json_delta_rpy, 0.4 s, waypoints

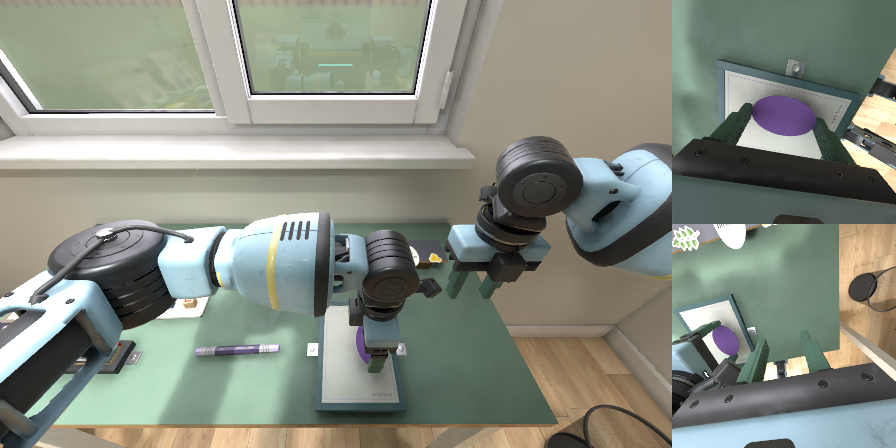R 469 -219 155, 0 0 -100, 0 -100 0, 45. L 441 -66 42, 1 1 -100, -100 0 -1, 85. Base. Camera 224 0 499, 77 0 -64, 0 -100 0

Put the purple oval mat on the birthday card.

{"right": {"position": {"x": 0.0, "y": 0.1, "z": 0.4}}, "left": {"position": {"x": -0.1, "y": 0.0, "z": -6.5}, "rotation": {"roll": -0.1, "pitch": 0.1, "yaw": 0.0}, "grip": 0.75}}
